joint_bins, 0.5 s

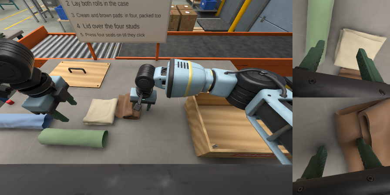R joints 109 13 -93 91 82 -78 82, 478 25 19, 0 12 -99, 4 99 12, 56. L joints 121 67 -85 130 94 -94 -27, 390 287 143, 1 0 -100, 100 -1 1, 60. Torso joints 385. Base. Head 0 53. Camera 196 0 480, 60 0 -80, 0 -100 0

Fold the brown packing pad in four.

126 128 130 127 128 132 126 94 128 128 128 128 128 128 128 139 128 128 128 128 128 128
